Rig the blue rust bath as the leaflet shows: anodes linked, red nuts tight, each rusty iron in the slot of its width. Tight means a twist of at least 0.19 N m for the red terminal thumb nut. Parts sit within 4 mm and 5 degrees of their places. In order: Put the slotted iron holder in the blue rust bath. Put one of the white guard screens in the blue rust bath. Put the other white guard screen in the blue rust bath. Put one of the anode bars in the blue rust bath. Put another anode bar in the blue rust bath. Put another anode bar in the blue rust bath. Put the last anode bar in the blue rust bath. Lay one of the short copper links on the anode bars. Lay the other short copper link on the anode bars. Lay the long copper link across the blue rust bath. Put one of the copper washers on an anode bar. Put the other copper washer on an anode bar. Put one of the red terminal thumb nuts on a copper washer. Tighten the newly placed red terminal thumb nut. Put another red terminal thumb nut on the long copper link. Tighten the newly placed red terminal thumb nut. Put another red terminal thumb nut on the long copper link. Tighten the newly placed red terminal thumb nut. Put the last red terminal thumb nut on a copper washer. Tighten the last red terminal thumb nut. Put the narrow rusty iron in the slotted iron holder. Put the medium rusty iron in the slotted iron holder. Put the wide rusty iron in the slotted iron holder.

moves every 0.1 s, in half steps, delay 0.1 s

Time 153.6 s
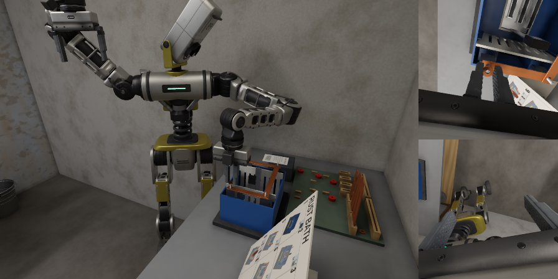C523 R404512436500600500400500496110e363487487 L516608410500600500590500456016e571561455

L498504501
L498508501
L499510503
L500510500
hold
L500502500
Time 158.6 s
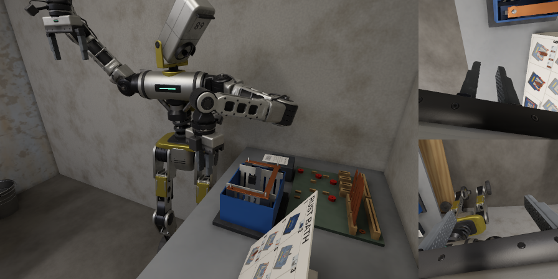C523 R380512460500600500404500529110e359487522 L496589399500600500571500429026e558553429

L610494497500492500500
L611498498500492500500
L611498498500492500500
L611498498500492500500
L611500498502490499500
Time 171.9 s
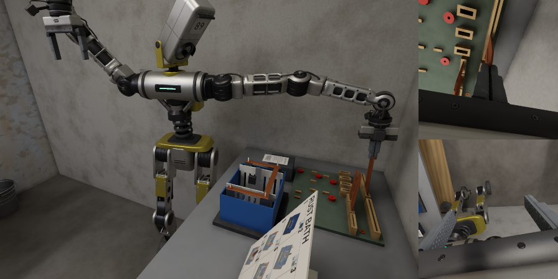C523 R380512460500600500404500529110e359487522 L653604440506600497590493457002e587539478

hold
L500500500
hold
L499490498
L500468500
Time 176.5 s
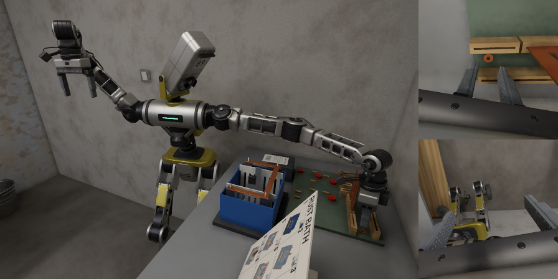C523 R380544460500600500404500529110e359519522 L623636392507600495565499576032e581580456

L502534499498500501500
L502540499
L500536500
L500528500
L500520500
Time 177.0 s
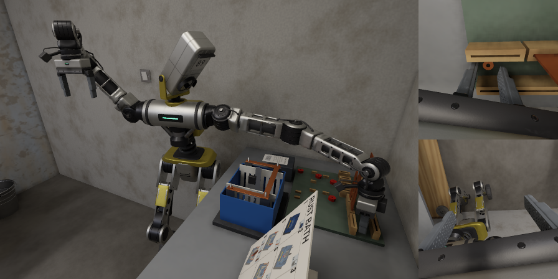C523 R380544460500600500404500529110e359519522 L623644392506600494565500576032e580582455

L500512500
hold
L500504500500500500468
hold
hold
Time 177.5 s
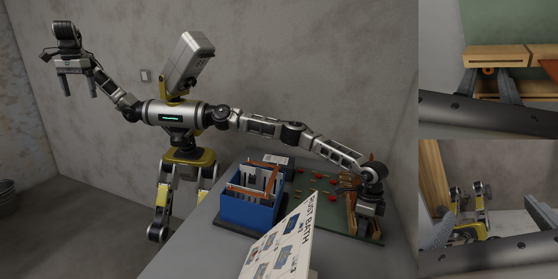C523 R380544460500600500404500529110e359519522 L623646392507600494565500576020e580583455

hold
L499494498
L499476498
L502460499
L500458500
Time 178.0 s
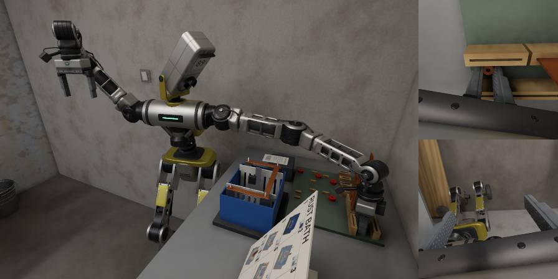C523 R380544460500600500404500529110e359519522 L623644392507600494565500576016e580582455

L500472500
L500488500
hold
hold
L500498500
R500492500e500492500 L500492500e499494498
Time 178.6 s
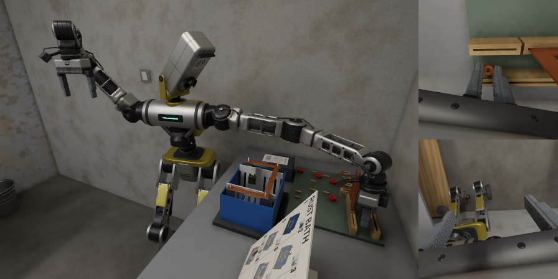C523 R380544460500600500404500529110e359519522 L623638392507600494565500576016e580580456

R500480500e500480500 L500480500e499480498
R500466500e500466500 L500468500e499466498
R500456500e502458499 L500454500e500458500
R500446500e506454498 L500446500e500456500
R500454500e503458498 L500454500e500458500
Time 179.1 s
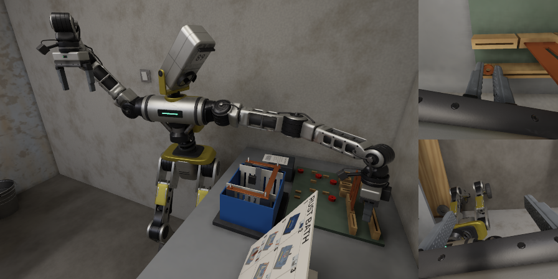C523 R380537460500600500404500529110e359513522 L623631392506600494565500576016e580574456

R500462500e500460500 L500462500e499460498
R500462500e498460501 L500462500e499460498
R500458500e500458500 L500458500e500458500
R500458500e500458500 L500460500e500458500
R500460500e500458500 L500460500e500458500
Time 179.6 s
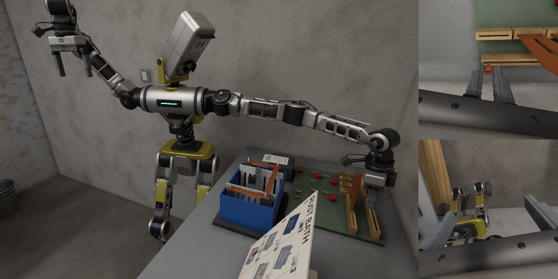C523 R380525460500600500404500529110e359501522 L623619392506600494565500576016e580563456

R500458500e500458500 L500458500e500460500
R500460500e500460500 L500458500e500460500
R500462500e500460500 L500462500e499460498
R500470500e496464501 L500470500e499462498
R500484500e494476502 L500484500e499474498
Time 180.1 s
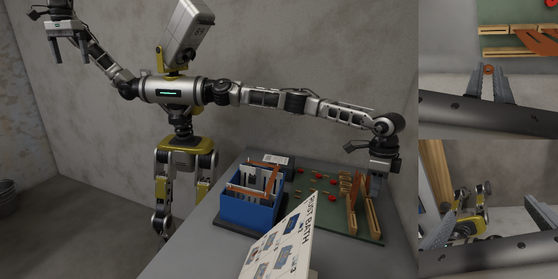C523 R380514460500600500404500529110e359490522 L623608392507600494565500576016e580551456

hold
hold
hold
hold
R500498500
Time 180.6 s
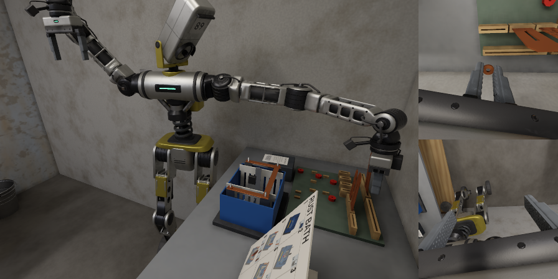C523 R380512460500600500404500529110e359487522 L623606392507600494565500576016e580548456

L496486501
L488466504
L468456508
L436464513
L415480519
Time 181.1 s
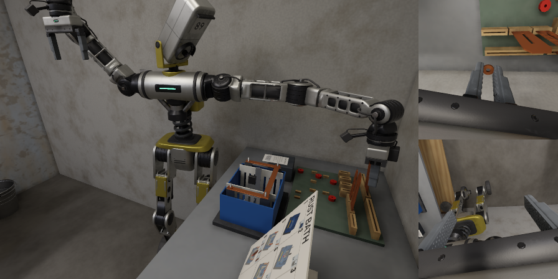C523 R380512460500600500404500529110e359487522 L618599393507600494565500576016e582545460

L407490521
L405496522
L405496522
L407500521
L410510518
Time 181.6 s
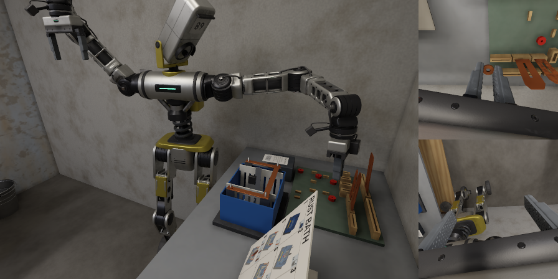C523 R380512460500600500404500529110e359487522 L593596399507600494565500576016e586535473

L430524515
L463536509
L487532503
L497518500
hold
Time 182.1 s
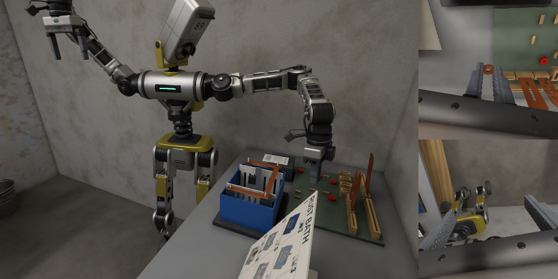C523 R380512460500600500404500529110e359487522 L581603401507600494565500576016e586533475

hold
hold
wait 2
Le496482495
Le495476494
R500500500 Le494474492
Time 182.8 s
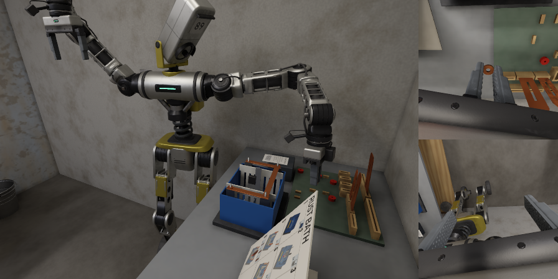C523 R380512460500600500404500529110e359487522 L581603401507600494565500576016e586532474

Le492470493
Le491470492
Le490468490
Le488466489
Le486464488
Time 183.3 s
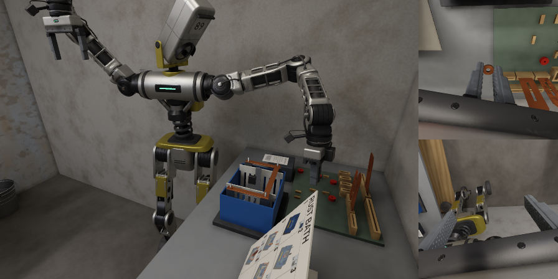C523 R380512460500600500404500529110e359487522 L581603401507600494565500576016e584524472

Le483464485
Le481462482
Le478460482
Le479468481
hold
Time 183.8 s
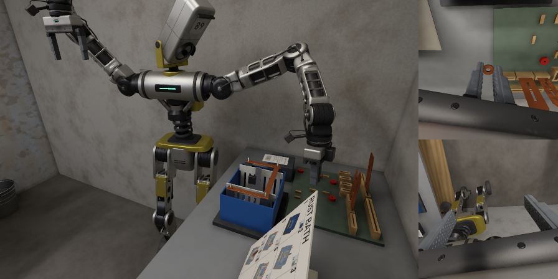C523 R380512460500600500404500529110e359487522 L581603401507600494565500576016e579514468

hold
hold
hold
B500500508
B500500524
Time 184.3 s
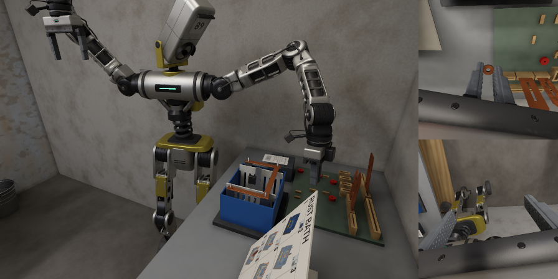C523 R380512460500600500404500529110e359487522 L581603401507600494565500576016e578512467

R502500499 L501500502 B500500541
B500500554
L501500502 B500500560
L501500502 B500500558
B500500550
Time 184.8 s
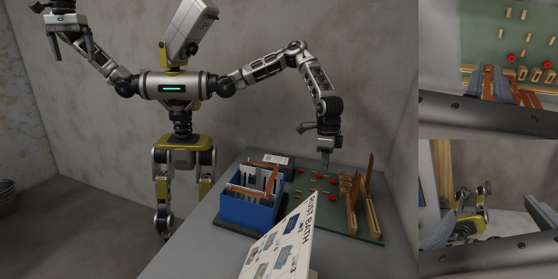C523 R392512446500600500401500512110e359487505 L600603424507600495551500586016e584512485

R500500500 B500500535
L499500498 B500500517
R498500501
L497500497 B500500501
B500500503
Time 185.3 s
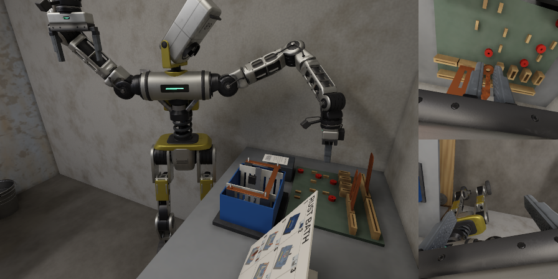C523 R398512440500600500400500503110e361487494 L607603436508600496543500590016e587512499

L500500500 B500500505
B500500506
B500500508
B500500509
B500500511
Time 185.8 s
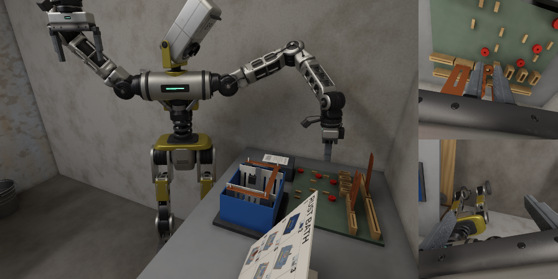C523 R400512438500600500400500500110e362487492 L609603439508600496541500591016e587512501

B500500512
B500500513
B500500514
B500500515
B500500515
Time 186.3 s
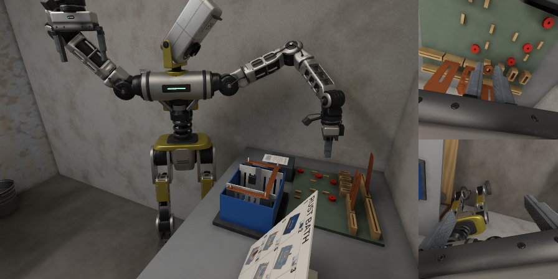C523 R404512435500600500400500496110e363487487 L613603447508600497536500593016e588512507

B500500516
B500500517
B500500517
B500500517
B500500517
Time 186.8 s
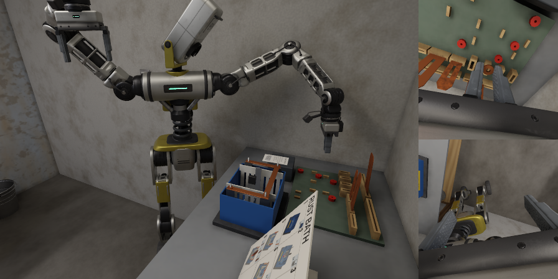C523 R409512432500600500401500489110e365487481 L617603456508600497530500595016e588512514

B500500518
B500500518
B500500517
B500500516
B500500516
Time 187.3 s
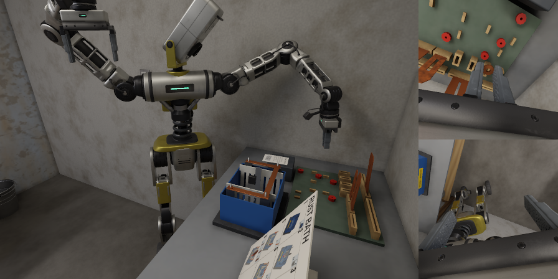C523 R415512428500600500401500483110e367487474 L620603466509600498524500597016e588512523

B500500516
B500500515
B500500514
B500500513
B500500512
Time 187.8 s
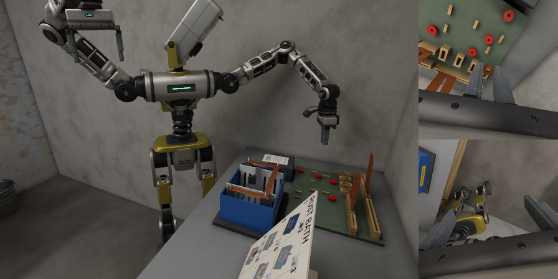C523 R420512426500600500403500477110e370487469 L623603475509600498518500598016e587512530

B500500511
B500500510
B500500508
B500500506
B500500505
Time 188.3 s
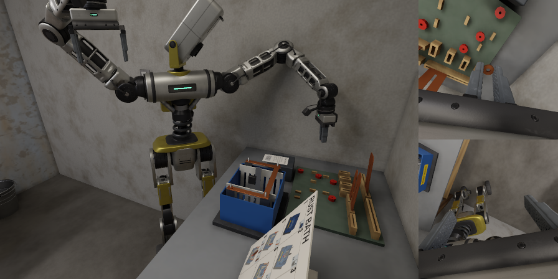C523 R423512424500600500404500474110e372487465 L624603481509600498515500599016e587512535

B500500504
hold
hold
hold
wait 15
L494496484500518500500
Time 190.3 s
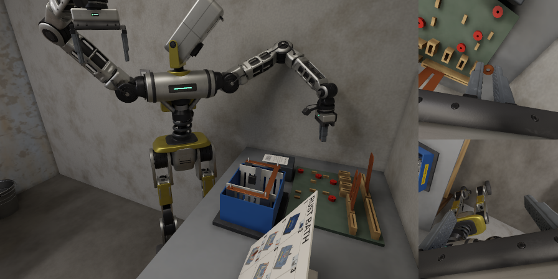C523 R424512424500600500404500473110e373487464 L625603483509600499514500599016e586512536

L487494467500536500500
L481492454500550500500
L478488446500558500500
L478488444500562500500
L478488444500562500500
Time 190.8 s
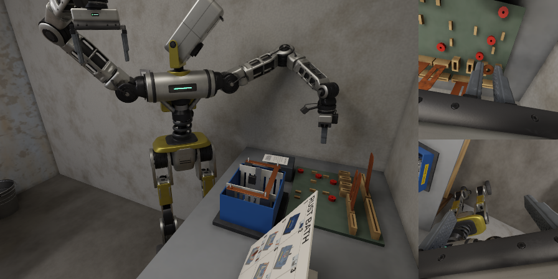C523 R424512424500600500404500473110e373487464 L620601472507600495552500585016e589516535

L478488444500562500500
L476488444498562500500
L472490446498564500500
L473488450500564500500
L471488455500562500500
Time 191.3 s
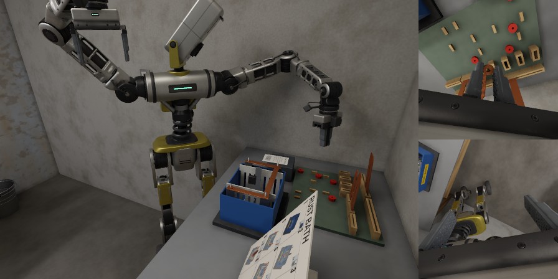C523 R424512424500600500404500473110e373487464 L614598457504600492591500541016e592522528

L468490459498562500500
L464492463498564500500
L465492467500564500500
L461492472500562500500
L457494476500562500500
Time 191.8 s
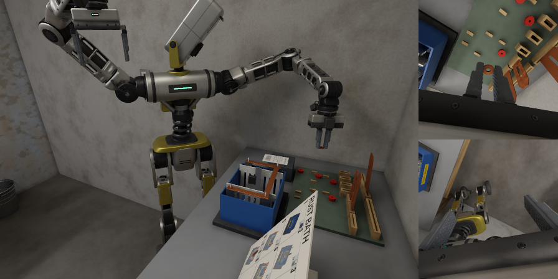C523 R424512424500600500404500473110e373487464 L605595446499600491598500482016e591519519

L454494483500564500500
L450494485500564502500
L447496489500562502500
L445496493500562500500
L442496500498564500500
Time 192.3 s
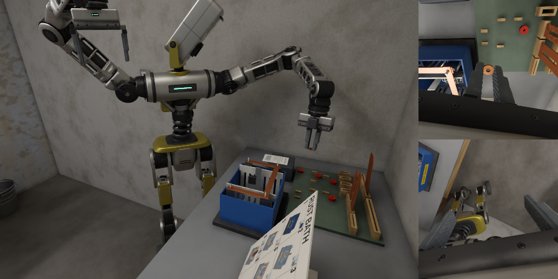C523 R424512424500600500404500473110e373487464 L591594442494600494571500430016e591518514

L438498506498564500500
L437498510500562500500
L435500515500562500500
L434500519500562500500
L432500519500562500500
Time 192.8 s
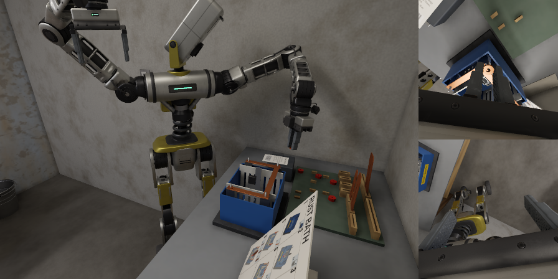C523 R424512424500600500404500473110e373487464 L574593444492600498519499402016e590516513

L432500519502564500500
L432500519502564502500e496496484
L434500521500562502500
L434502521500562500500
L432502519500562500500
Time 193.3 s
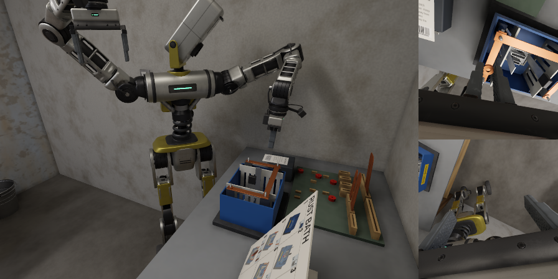C523 R424512424500600500404500473110e373487464 L556593450492600503460500408016e589515510

L434502519500562500500
L440506518500562502500
L449514515500556502500
L465532510500534502500
L480542504
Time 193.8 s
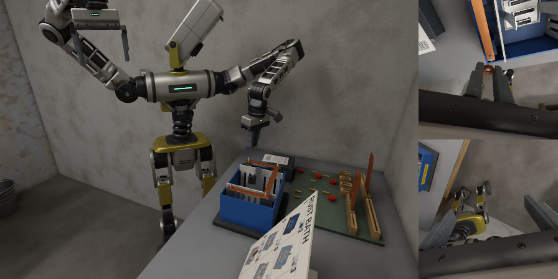C523 R424512424500600500404500473110e373487464 L540596454495600507418500443016e585511501

L492530503
hold
hold
hold
L500514500500500498500
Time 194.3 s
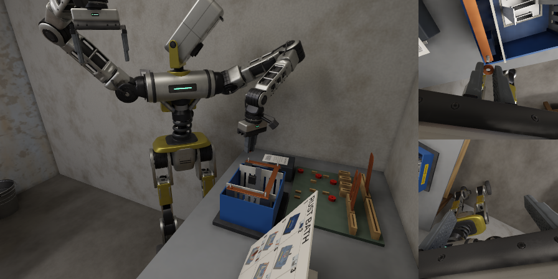C523 R424512424500600500404500473110e373487464 L538601455495600507417499444016e584512497

L500526502
L500528504
L500522502502500500500
L500514500
hold
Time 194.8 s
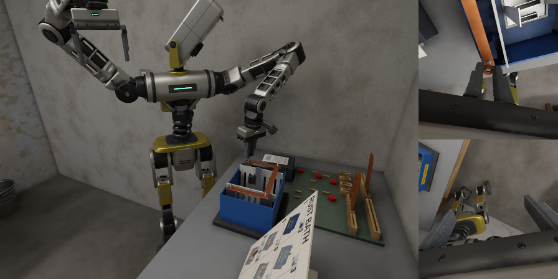C523 R424512424500600500404500473110e373487464 L538607455496600508417501444016e584513494

L500500500
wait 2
L498504500
L498508502
L500512502
L500510500e504510498
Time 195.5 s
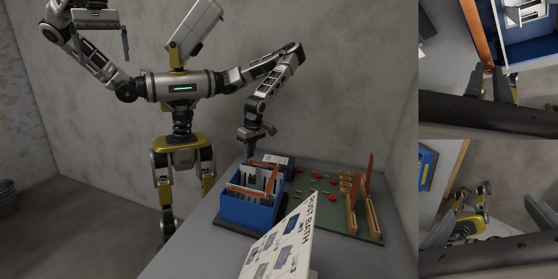C523 R424512424500600500404500473110e373487464 L538608455496600508417501444016e584514493

L500506500
hold
hold
L500510500
L500518500
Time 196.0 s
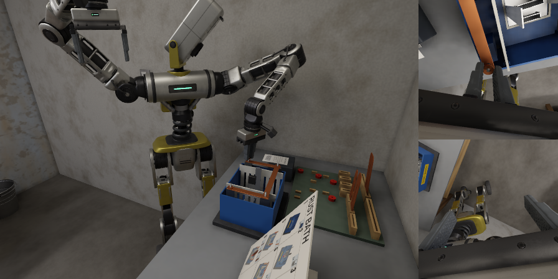C523 R424512424500600500404500473110e373487464 L538609455496600508417501444016e584515492

L500514500
L500504500500500500513
hold
hold
hold
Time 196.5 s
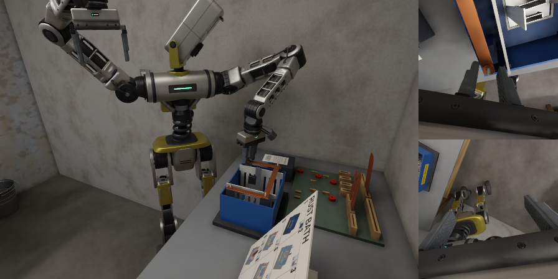C523 R424512424500600500404500473110e373487464 L538612455496600508417501444029e584516491

L500498500
L500482500
L500462500498500498500
L500446498494500497500
L502438498491500495500
L502442498491500495500
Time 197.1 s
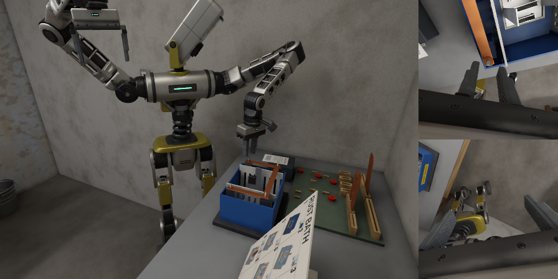C523 R424512424500600500404500473110e373487464 L538603455497600505417500444029e584513495

L502452498493500495500
L500472500496500496500
hold
hold
hold
hold
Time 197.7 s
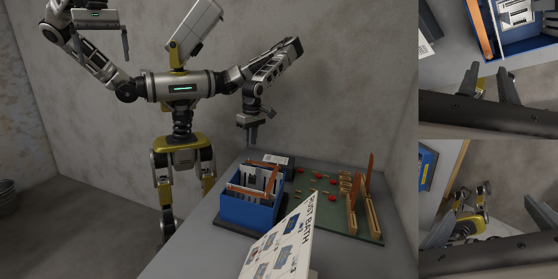C523 R424512424500600500404500473110e373487464 L538594455500600500417500444029e584508501

B500500499
B500500489
B500500473
R498500500 L498500498 B500500460
B500500459
R498500500 B500500470
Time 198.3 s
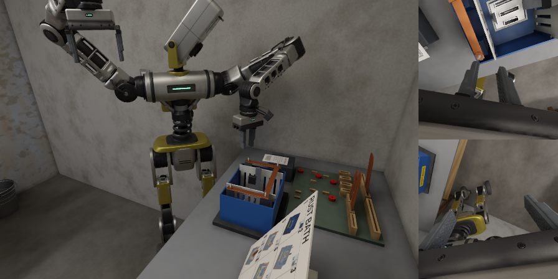C523 R418512427500600500402500480110e369487471 L534594450500600500413500450029e582508492

hold
R504500499 L502500502
hold
hold
R498500500 L500500500
